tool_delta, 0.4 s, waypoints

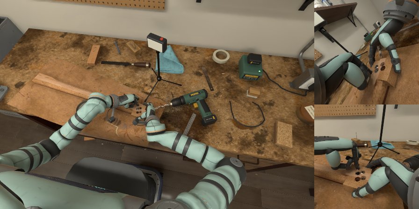R -106 724 331, -64 71 30, 42 -1 91, 67, tips 14 -2 105, 18 78 106, 3 77 106. L -129 712 362, 33 94 9, -79 33 -52, 0, tips 18 -37 68, 14 -41 105, 5 -37 62. Base. Camera 750, -3 89 45, 100 4 0

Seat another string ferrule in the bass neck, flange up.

R500501501500500500485t500526500i499482500m500491500 L500498494499500500500t500500500i498492501m500500500 B500500500
